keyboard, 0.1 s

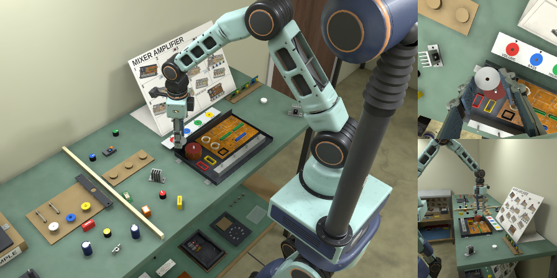R -93 960 1038, -1 100 1, 7 -1 100, 46. Base. Camera 1904, 0 68 73, 100 -1 0

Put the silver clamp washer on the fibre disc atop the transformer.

> d11 f5 w1 x9
